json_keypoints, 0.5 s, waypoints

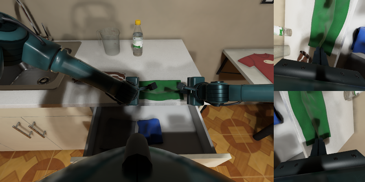R 520 -217 950, 69 16 -70, 71 0 70, 2. L 521 2 948, 68 -16 -71, -72 1 -69, 2. Base. Head 0 48. Camera 108 0 1402, 67 0 -74, 0 -100 0
{"right": {"points": [437.2, -236.2, 1034.5, 512.4, -217.0, 942.4, 528.0, -217.1, 957.6]}, "left": {"points": [439.0, 21.8, 1033.4, 513.2, 2.5, 940.4, 528.9, 2.4, 955.5]}, "base": [0.0, 0.0, 0.000], "head": [0.002, 0.838]}

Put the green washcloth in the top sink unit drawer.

{"right": {"points": [422.6, -236.3, 1022.5, 497.3, -217.8, 929.7, 513.6, -217.8, 945.7]}, "left": {"points": [428.2, 22.0, 1021.1, 502.1, 2.7, 927.8, 518.6, 2.6, 943.7]}, "head": [0.002, 0.836]}
